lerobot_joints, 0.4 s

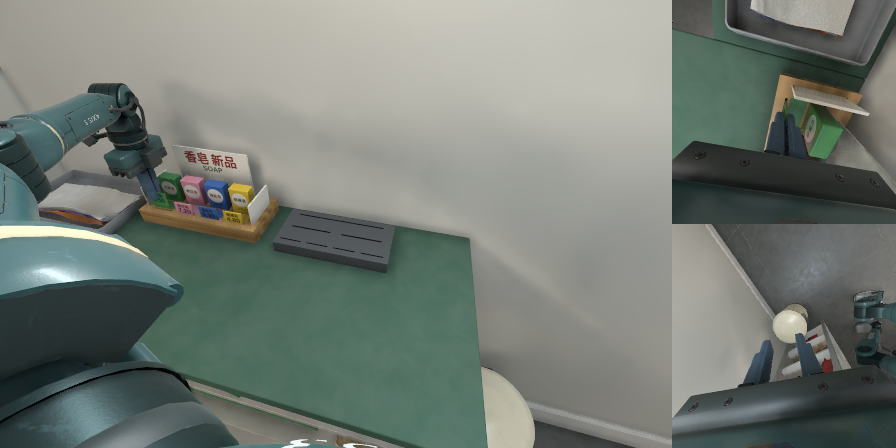R joints 84 58 -71 115 -99 102 147, 445 -263 184, 20 -8 -98, -98 3 -20, 32. L joints 75 82 -79 43 -89 86 72, 331 739 83, 0 1 -100, 93 35 0, 2. Torso joints 349. Base. Head 36 40. Camera 98 50 486, 62 45 -64, 59 -81 0
{"right_j1.pos": 84.2, "right_j2.pos": 57.5, "right_j3.pos": -70.7, "right_j4.pos": 115.2, "right_j5.pos": -99.0, "right_j6.pos": 102.0, "right_j7.pos": 146.8, "right_grip.pos": 29, "left_j1.pos": 74.9, "left_j2.pos": 81.9, "left_j3.pos": -78.6, "left_j4.pos": 43.0, "left_j5.pos": -89.3, "left_j6.pos": 86.1, "left_j7.pos": 71.7, "left_grip.pos": 2, "t1.pos": 348.9, "forward.pos": 0.0, "left.pos": 0.0, "turn_left.pos": 0.0, "pan.pos": 35.9, "tilt.pos": 40.1}

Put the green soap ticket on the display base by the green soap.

{"right_j1.pos": 84.2, "right_j2.pos": 57.5, "right_j3.pos": -70.7, "right_j4.pos": 115.2, "right_j5.pos": -99.0, "right_j6.pos": 102.0, "right_j7.pos": 146.7, "right_grip.pos": 29, "left_j1.pos": 74.7, "left_j2.pos": 81.5, "left_j3.pos": -78.6, "left_j4.pos": 42.2, "left_j5.pos": -89.2, "left_j6.pos": 85.8, "left_j7.pos": 71.3, "left_grip.pos": 4, "t1.pos": 348.9, "forward.pos": 0.0, "left.pos": 0.0, "turn_left.pos": 0.0, "pan.pos": 35.7, "tilt.pos": 40.1}
